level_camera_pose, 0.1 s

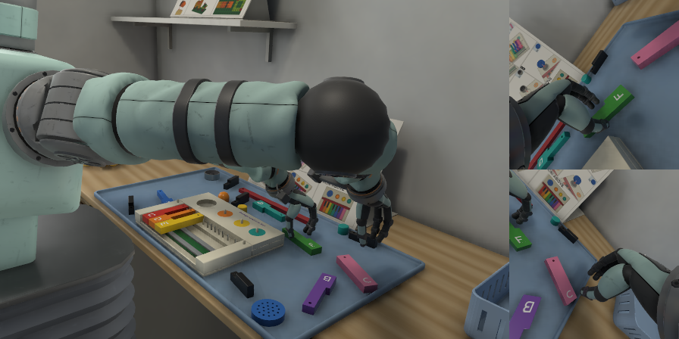R 231 365 723, 0 100 1, 77 0 64, 24, tips 12 21 105, 17 57 106, 3 57 105. L 122 439 884, 0 100 0, -87 0 -49, 33, tips 12 -17 105, 17 -62 106, 3 -62 105. Base. Camera 474, 1 32 95, 100 -4 0
R558591431500600501577500564024t500500500i500500500m500500500 L530610471500600500413500451033t500500500i500500500m500500500 B500500500

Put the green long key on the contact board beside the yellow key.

R558591431500600500577500564024m500500501 L530612471500600500413500451025t500495500i500505500m500504500
